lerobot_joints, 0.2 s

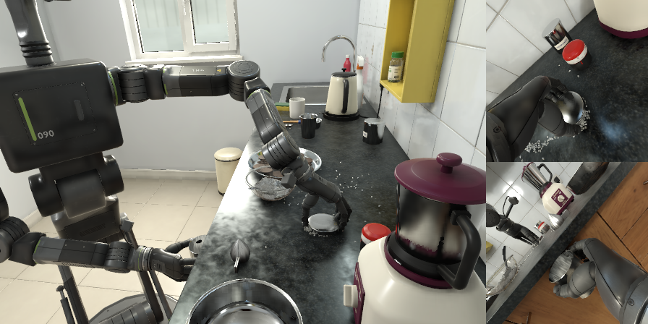R joints 11 1 -57 75 -137 -8 -126, 363 220 854, 3 100 -9, 100 -3 0, 68, tips 15 6 124, 21 88 126, 4 89 125, -12 89 121, -28 89 109. L joints 89 58 -112 81 -129 59 -91, 549 474 924, 1 1 -100, -68 -73 -2, 72, tips 14 -2 124, 21 -89 125, 4 -89 125, -13 -82 121, -28 -84 109. Torso joints 369. Camera 980 -40 1410, -76 50 -42, 57 82 -6
{"right_j1.pos": 10.7, "right_j2.pos": 1.1, "right_j3.pos": -57.3, "right_j4.pos": 74.8, "right_j5.pos": -137.1, "right_j6.pos": -7.6, "right_j7.pos": -126.0, "right_grip.pos": 71, "right_thumb_x.pos": 15.4, "right_thumb_y.pos": 5.6, "right_thumb_z.pos": 124.4, "right_index_x.pos": 20.8, "right_index_y.pos": 88.3, "right_index_z.pos": 125.6, "right_middle_x.pos": 4.1, "right_middle_y.pos": 89.2, "right_middle_z.pos": 125.1, "right_ring_x.pos": -12.0, "right_ring_y.pos": 89.4, "right_ring_z.pos": 121.4, "right_little_x.pos": -27.9, "right_little_y.pos": 89.4, "right_little_z.pos": 109.2, "left_j1.pos": 88.5, "left_j2.pos": 58.1, "left_j3.pos": -112.0, "left_j4.pos": 81.1, "left_j5.pos": -129.3, "left_j6.pos": 59.4, "left_j7.pos": -90.7, "left_grip.pos": 75, "left_thumb_x.pos": 14.2, "left_thumb_y.pos": -2.2, "left_thumb_z.pos": 124.4, "left_index_x.pos": 21.5, "left_index_y.pos": -88.6, "left_index_z.pos": 125.3, "left_middle_x.pos": 4.1, "left_middle_y.pos": -89.0, "left_middle_z.pos": 125.4, "left_ring_x.pos": -12.8, "left_ring_y.pos": -82.0, "left_ring_z.pos": 121.5, "left_little_x.pos": -27.9, "left_little_y.pos": -83.6, "left_little_z.pos": 108.9, "t1.pos": 369.1}

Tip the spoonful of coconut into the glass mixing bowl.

{"right_j1.pos": 10.6, "right_j2.pos": 1.1, "right_j3.pos": -57.3, "right_j4.pos": 74.9, "right_j5.pos": -137.1, "right_j6.pos": -7.6, "right_j7.pos": -126.0, "right_grip.pos": 56, "right_thumb_x.pos": 15.5, "right_thumb_y.pos": 27.5, "right_thumb_z.pos": 122.5, "right_index_x.pos": 20.7, "right_index_y.pos": 76.7, "right_index_z.pos": 125.6, "right_middle_x.pos": 4.4, "right_middle_y.pos": 83.0, "right_middle_z.pos": 124.3, "right_ring_x.pos": -12.1, "right_ring_y.pos": 85.6, "right_ring_z.pos": 121.5, "right_little_x.pos": -27.9, "right_little_y.pos": 89.6, "right_little_z.pos": 109.5, "left_j1.pos": 88.4, "left_j2.pos": 59.1, "left_j3.pos": -112.0, "left_j4.pos": 81.3, "left_j5.pos": -128.9, "left_j6.pos": 53.0, "left_j7.pos": -98.3, "left_grip.pos": 59, "left_thumb_x.pos": 16.1, "left_thumb_y.pos": -33.5, "left_thumb_z.pos": 122.2, "left_index_x.pos": 20.7, "left_index_y.pos": -70.7, "left_index_z.pos": 124.3, "left_middle_x.pos": 3.8, "left_middle_y.pos": -80.3, "left_middle_z.pos": 124.7, "left_ring_x.pos": -12.6, "left_ring_y.pos": -78.5, "left_ring_z.pos": 120.8, "left_little_x.pos": -27.9, "left_little_y.pos": -83.7, "left_little_z.pos": 108.9, "t1.pos": 369.0}
